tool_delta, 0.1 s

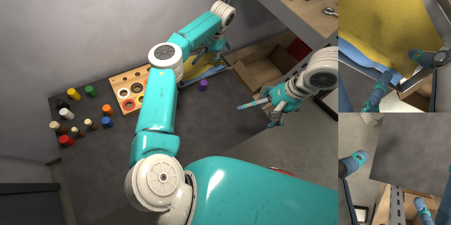R 344 471 222, 0 100 1, 0 -1 100, 92, tips 0 -53 123, 96 0 108, 0 52 123, -96 0 109. L 220 571 545, 12 99 6, -43 0 90, 33, tips 0 33 123, 96 0 108, 0 -14 123, -92 0 110. Base. Camera 642, 3 91 40, 100 -4 0

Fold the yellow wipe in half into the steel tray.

R500500500500500500501t500500500i500500500m500500500r499500499 L501498507500500500501t500500500i502500498m500500500r497500498 B500500500
